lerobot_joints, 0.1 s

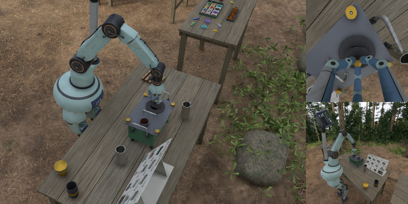R joints -8 24 106 -1 43 -13, 461 71 232, -1 1 -100, 93 37 0, 15, tips 0 -12 145, 13 9 146, -15 11 146. Torso joints 287. Base. Camera 953 -1168 1575, -27 65 -71, 90 42 5
{"j1.pos": -8.3, "j2.pos": 24.5, "j3.pos": 106.2, "j4.pos": -0.9, "j5.pos": 42.6, "j6.pos": -12.9, "grip.pos": 10, "thumb_x.pos": 0.0, "thumb_y.pos": -11.9, "thumb_z.pos": 145.4, "index_x.pos": 12.9, "index_y.pos": 9.1, "index_z.pos": 146.1, "middle_x.pos": -14.6, "middle_y.pos": 11.0, "middle_z.pos": 145.9, "t1.pos": 287.2, "forward.pos": 0.0, "left.pos": 0.0, "turn_left.pos": 0.0}

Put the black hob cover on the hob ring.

{"j1.pos": -8.2, "j2.pos": 25.9, "j3.pos": 106.9, "j4.pos": -0.9, "j5.pos": 40.5, "j6.pos": -13.0, "grip.pos": 0, "thumb_x.pos": 0.0, "thumb_y.pos": 1.6, "thumb_z.pos": 137.8, "index_x.pos": -3.2, "index_y.pos": 1.2, "index_z.pos": 136.9, "middle_x.pos": 3.0, "middle_y.pos": 0.8, "middle_z.pos": 135.9, "t1.pos": 287.3, "forward.pos": -0.2, "left.pos": 0.0, "turn_left.pos": 0.0}
